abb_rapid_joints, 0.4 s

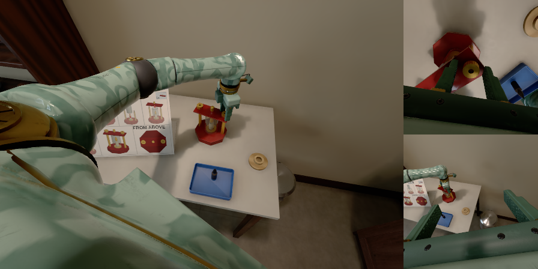R joints 86 67 -30 129 -106 92 -10, 374 -202 1448, 62 60 -50, 74 -67 11, 110. L joints 67 32 -76 62 100 -97 -159, 550 267 959, -1 0 -100, -61 -79 0, 44. Torso joints 459. Base. Head 37 53. Camera 91 44 1488, 48 36 -80, 60 -80 0
T_ROB_R: MoveAbsJ [86.2,66.6,-29.8,129.4,-106.4,92.0,-10.3], vmax, fine, tool0;
T_ROB_R: g_MoveTo 110.0;
T_ROB_L: MoveAbsJ [66.9,31.7,-75.6,62.4,100.2,-97.1,-158.8], vmax, fine, tool0;
T_ROB_L: g_MoveTo 44.3;
Set_torso [458.8];
Set_base [0.0,0.0,0.0];
Set_head [36.5,53.2];

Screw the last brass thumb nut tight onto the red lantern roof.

T_ROB_L: MoveAbsJ [67.3,32.3,-75.4,63.5,100.8,-97.7,-158.1], vmax, fine, tool0;
